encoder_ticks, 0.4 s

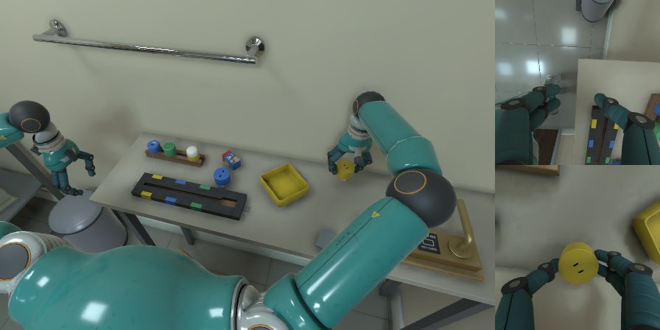R joints -32 139 45 73 127 -78 -84, 536 -422 72, 1 0 -100, -8 100 0, 46, tips 0 -32 145, 12 32 146, -12 31 146. L joints 133 111 -87 131 -65 96 43, 338 336 115, 1 0 -100, 99 -10 1, 50, tips 0 34 145, 12 -33 146, -12 -33 146. Torso joints 406. Base. Camera -41 -238 705, 65 14 -75, 18 -98 -4
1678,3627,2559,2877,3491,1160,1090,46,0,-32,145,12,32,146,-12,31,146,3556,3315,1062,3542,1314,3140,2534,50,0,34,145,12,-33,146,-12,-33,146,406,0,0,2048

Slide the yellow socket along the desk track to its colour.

1836,3543,2566,3051,3442,1076,1158,32,0,-20,142,12,22,145,-12,21,144,3556,3315,1063,3542,1314,3140,2535,51,0,34,145,12,-34,146,-12,-34,146,406,0,0,2048
